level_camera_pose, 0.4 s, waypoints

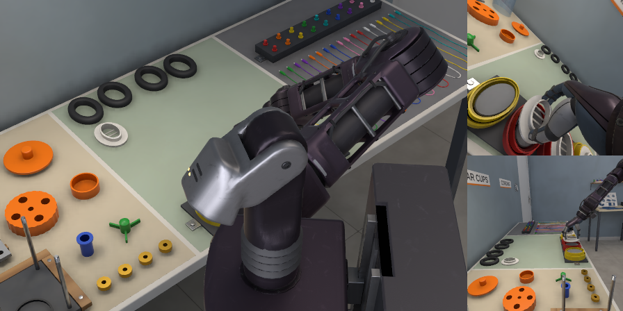R 18 976 1065, 0 100 1, -65 0 76, 55, tips 12 5 105, 20 73 106, 5 73 105, -8 35 47, -18 35 43. Base. Camera 1061, -1 67 74, 100 1 0
R505744516500600501435500576055t500500500i500500500m500500500r500500500l500500500 B500500500

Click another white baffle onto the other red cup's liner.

R505744517500600500435500576040t500511500i500495500m500495500r500499501 B499498500
